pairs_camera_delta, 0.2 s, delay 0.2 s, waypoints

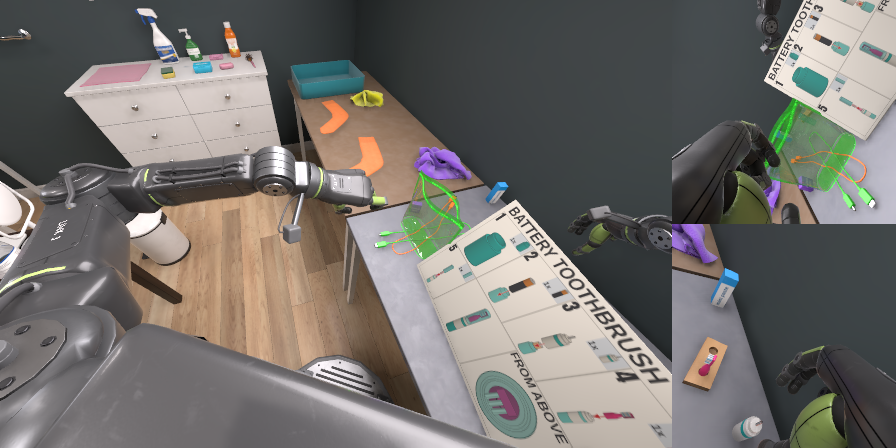R 631 43 586, 5 57 82, 47 -74 48, 56, tips 15 12 125, 24 82 126, 6 83 125, -10 40 66, -21 39 60. L 59 -32 514, 30 26 92, -95 11 28, 24, tips 17 -20 107, 16 -74 107, 6 -43 74, -10 -40 66, -21 -39 59. Base. Camera 620, 0 -62 -79

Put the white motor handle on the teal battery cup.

R: position x=+3 y=+21 z=+24 rotation rx=-2.9 ry=-1.7 rz=+2.6 grip=+1 thumb thumb_x=+0 thumb_y=+0 thumb_z=+0 index index_x=+0 index_y=-1 index_z=+0 middle middle_x=+0 middle_y=+0 middle_z=+0 ring ring_x=+0 ring_y=+0 ring_z=+0 little little_x=+0 little_y=+0 little_z=+0 | L: position x=+0 y=+0 z=+0 rotation rx=+0.2 ry=+0.1 rz=+0.2 thumb thumb_x=+0 thumb_y=-1 thumb_z=+0 index index_x=+0 index_y=-1 index_z=+0 middle middle_x=+0 middle_y=+0 middle_z=-1 ring ring_x=+0 ring_y=+0 ring_z=+0 little little_x=+0 little_y=+0 little_z=+0 | base forward=+0 left=+0 turn_left=+0.0
